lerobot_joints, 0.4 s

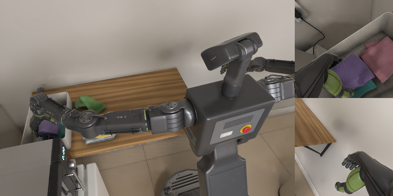R joints 56 94 -72 129 55 -27 33, 418 -313 1001, 24 9 -97, 90 36 26, 53, tips 15 13 125, 21 80 125, 4 80 125, -12 81 121, -27 83 110. L joints 70 77 -68 39 73 -71 53, 377 769 982, 9 -29 -95, -5 -96 29, 78, tips 15 -1 124, 21 -93 125, 4 -93 125, -12 -93 122, -28 -95 107. Torso joints 474. Base. Camera -444 442 1863, 68 -19 -71, -29 -95 -3
{"right_j1.pos": 55.8, "right_j2.pos": 93.5, "right_j3.pos": -72.5, "right_j4.pos": 128.8, "right_j5.pos": 54.6, "right_j6.pos": -27.3, "right_j7.pos": 32.7, "right_grip.pos": 55, "right_thumb_x.pos": 15.2, "right_thumb_y.pos": 12.8, "right_thumb_z.pos": 124.8, "right_index_x.pos": 20.8, "right_index_y.pos": 80.4, "right_index_z.pos": 125.2, "right_middle_x.pos": 3.7, "right_middle_y.pos": 80.1, "right_middle_z.pos": 125.4, "right_ring_x.pos": -12.4, "right_ring_y.pos": 80.8, "right_ring_z.pos": 121.2, "right_little_x.pos": -27.4, "right_little_y.pos": 83.1, "right_little_z.pos": 109.5, "left_j1.pos": 70.1, "left_j2.pos": 77.4, "left_j3.pos": -68.3, "left_j4.pos": 38.9, "left_j5.pos": 73.3, "left_j6.pos": -70.9, "left_j7.pos": 52.7, "left_grip.pos": 81, "left_thumb_x.pos": 14.9, "left_thumb_y.pos": -0.8, "left_thumb_z.pos": 124.4, "left_index_x.pos": 20.6, "left_index_y.pos": -93.2, "left_index_z.pos": 125.0, "left_middle_x.pos": 3.8, "left_middle_y.pos": -93.3, "left_middle_z.pos": 125.1, "left_ring_x.pos": -12.1, "left_ring_y.pos": -93.3, "left_ring_z.pos": 121.7, "left_little_x.pos": -28.1, "left_little_y.pos": -94.9, "left_little_z.pos": 107.1, "t1.pos": 473.5, "forward.pos": 0.0, "left.pos": 0.0, "turn_left.pos": 0.0}

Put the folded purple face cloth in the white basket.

{"right_j1.pos": 55.8, "right_j2.pos": 93.5, "right_j3.pos": -72.5, "right_j4.pos": 128.8, "right_j5.pos": 54.6, "right_j6.pos": -27.3, "right_j7.pos": 32.7, "right_grip.pos": 54, "right_thumb_x.pos": 15.4, "right_thumb_y.pos": 12.5, "right_thumb_z.pos": 124.6, "right_index_x.pos": 20.8, "right_index_y.pos": 80.7, "right_index_z.pos": 125.3, "right_middle_x.pos": 3.6, "right_middle_y.pos": 80.1, "right_middle_z.pos": 125.6, "right_ring_x.pos": -12.4, "right_ring_y.pos": 80.8, "right_ring_z.pos": 121.2, "right_little_x.pos": -27.6, "right_little_y.pos": 82.7, "right_little_z.pos": 109.4, "left_j1.pos": 70.4, "left_j2.pos": 77.1, "left_j3.pos": -68.2, "left_j4.pos": 37.9, "left_j5.pos": 73.2, "left_j6.pos": -70.9, "left_j7.pos": 52.0, "left_grip.pos": 69, "left_thumb_x.pos": 15.0, "left_thumb_y.pos": -5.9, "left_thumb_z.pos": 124.3, "left_index_x.pos": 20.6, "left_index_y.pos": -85.0, "left_index_z.pos": 125.0, "left_middle_x.pos": 3.8, "left_middle_y.pos": -87.8, "left_middle_z.pos": 125.1, "left_ring_x.pos": -12.0, "left_ring_y.pos": -87.7, "left_ring_z.pos": 121.6, "left_little_x.pos": -28.0, "left_little_y.pos": -90.3, "left_little_z.pos": 108.3, "t1.pos": 473.5, "forward.pos": -0.1, "left.pos": 0.0, "turn_left.pos": 0.0}
